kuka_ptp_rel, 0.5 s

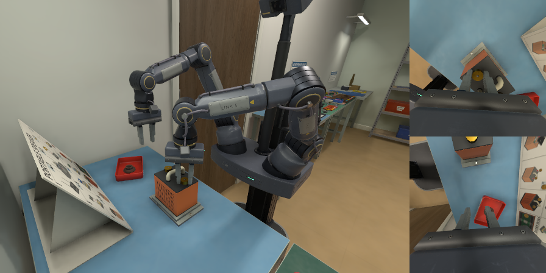R joints -14 29 -13 80 -14 73 101, 518 -231 177, 0 0 -100, 100 -7 0, 34. L joints -14 49 23 71 -35 76 -92, 531 12 130, 0 0 -100, 69 -72 0, 25. Torso joints 447. Base. Camera 859 395 499, -67 -63 -40, -70 71 6

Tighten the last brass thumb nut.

L: PTP_REL {A1 5.53, A2 2.26, A3 10.68, A4 -0.10, A5 -7.54, A6 3.36, A7 -55.71}
L: GRIP(18.4)
